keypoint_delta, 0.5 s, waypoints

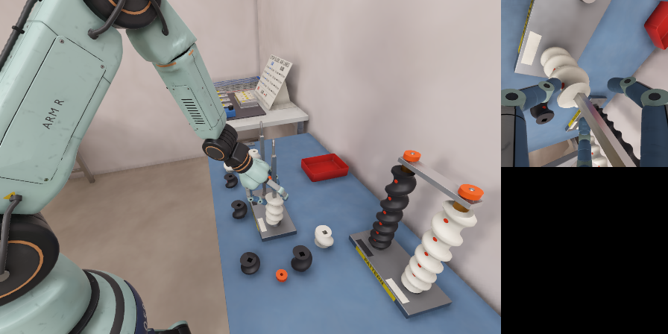R 42 471 544, 55 83 12, 81 -56 18, 69, tips 0 -42 147, 37 21 146, -37 21 146. Base. Camera 619, -4 56 83, 100 7 0

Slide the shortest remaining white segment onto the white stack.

R492496498496503499504497501t500498500i501501500m499501500 B500500500
